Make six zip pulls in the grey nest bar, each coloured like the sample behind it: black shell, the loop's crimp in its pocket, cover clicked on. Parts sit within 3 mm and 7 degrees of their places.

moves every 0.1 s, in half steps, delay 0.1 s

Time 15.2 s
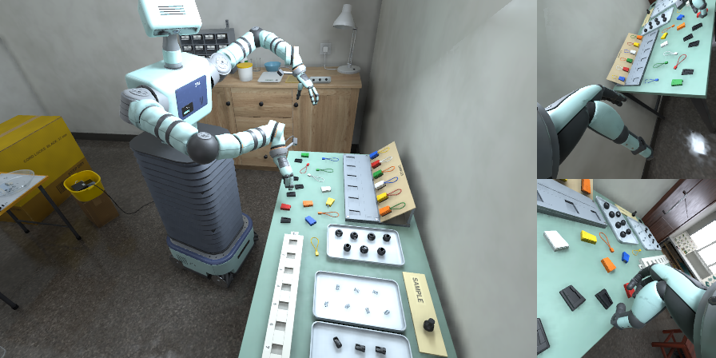C538 R511661442501600497525497403017t514519590i514560591m505537563e449601419 L539624551500600500430500571081t513510603i518411604m503410605e483569629

hold
R506510499
R512522498
R512528498
R508526498
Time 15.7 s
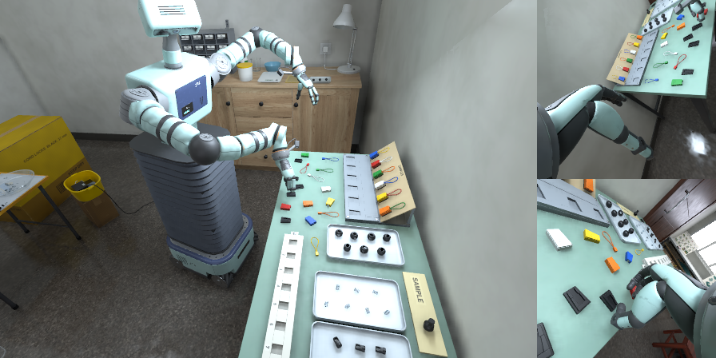C538 R513664442501600497525497403017t514519590i514560591m505537563e450603421 L539624551500600500430500571081t513510603i518411604m503410605e483569629

R502522500
R496518501
R496512499
R498506498
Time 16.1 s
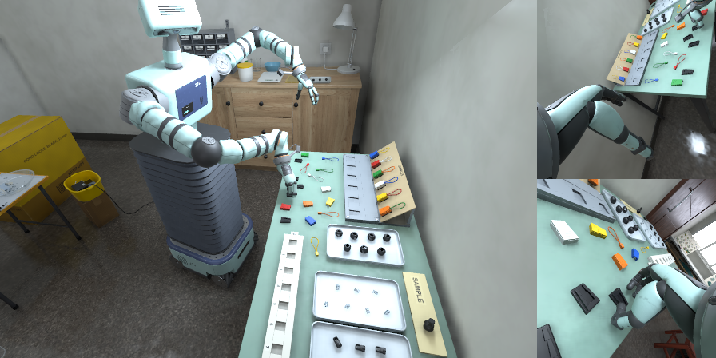C538 R514670442501600497525497403017t514519590i514560591m505537563e450607423 L539624551500600500430500571081t513510603i518411604m503410605e483569629

hold
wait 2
Rt501505500i500496500
hold
Ri501495500
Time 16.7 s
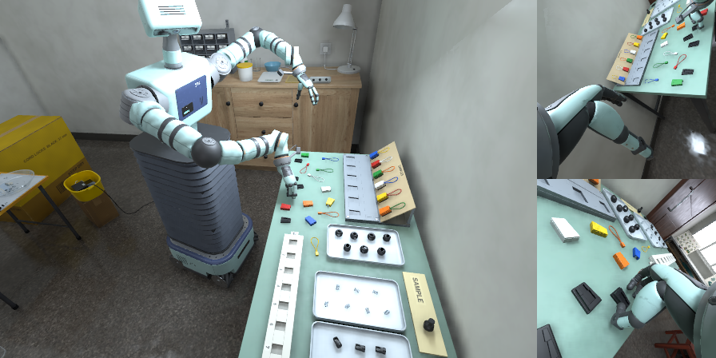C538 R514670442501600497525497403016t514519590i514559591m505537563e450607423 L539624551500600500430500571081t513510603i518411604m503410605e483569629

Ri500495500
Rt500501500i500496500
Rt500502500i500495500
Rt500502500i500495500
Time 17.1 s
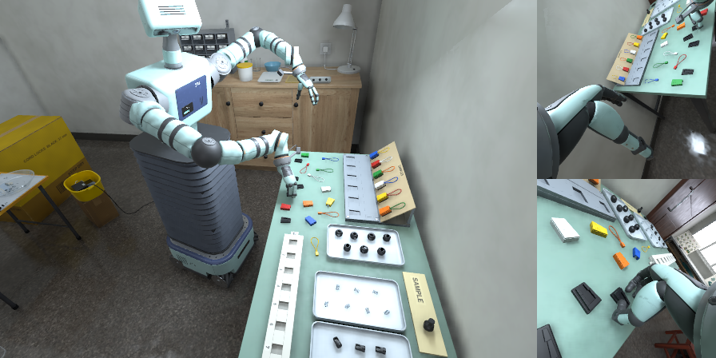C538 R514670442501600497525497403009t515524590i515554591m505537562e450607423 L539624551500600500430500571081t513510603i518411604m503410605e483569629

Rt500503500i500495500
Rt500503500i500495500
Rt500501500i500497500
Rt500501499i500498499m500500499
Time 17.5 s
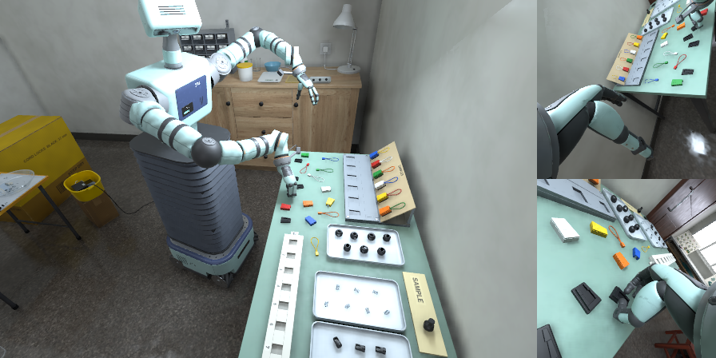C538 R514670442501600497525497403004t515526591i515550592m505537562e450607423 L539624551500600500430500571081t513510603i518411604m503410605e483569629

Ri500498498m500500497
Rt501504498i501496498
Rm500500497
Rt500504499m500500497
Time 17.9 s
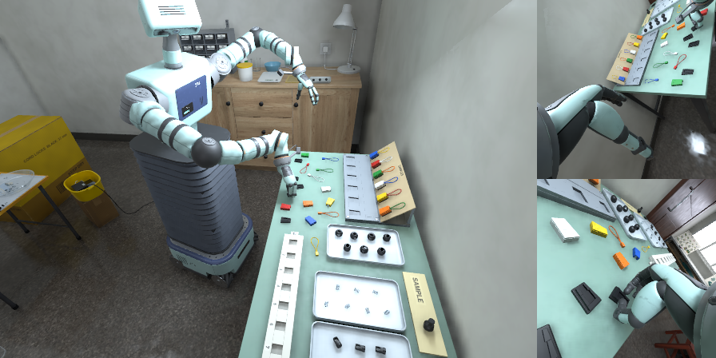C538 R514670442501600497525497403005t515525591i515549592m505537560e450607423 L539624551500600500430500571081t513510603i518411604m503410605e483569629

hold
hold
R498474498
R498450498500498500500
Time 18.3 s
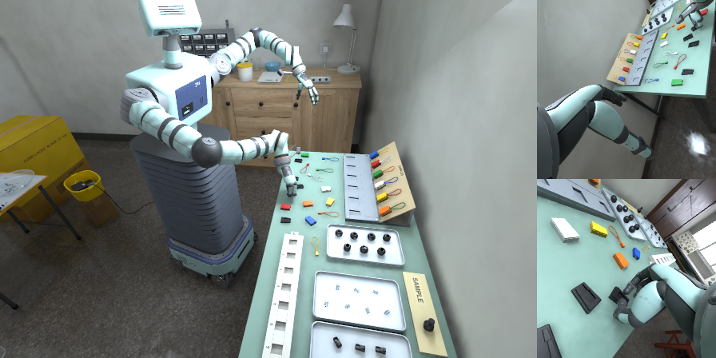C538 R514670442501600497525497403005t515526591i515549592m505537557e450607423 L539624551500600500430500571081t513510603i518411604m503410605e483569629

R498448498502488500500
R496458501502476498500
R496464499501468496500
R498470498502464498500
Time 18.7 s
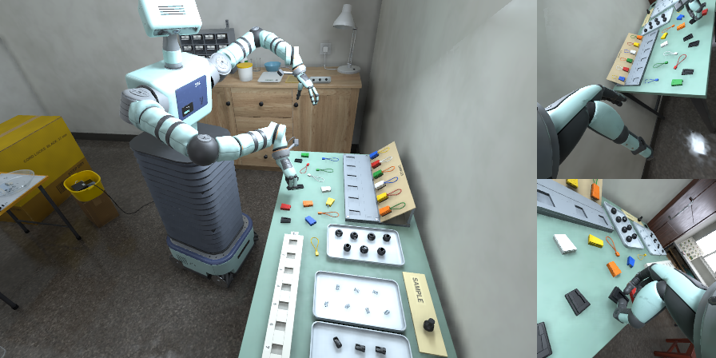C538 R514661442502600498534497406005t515526591i515549592m505537557e448602419 L539624551500600500430500571081t513510603i518411604m503410605e483569629

R498474498502464498500
R498474498502464498500
R496474499502462498500
R496474499504462497500
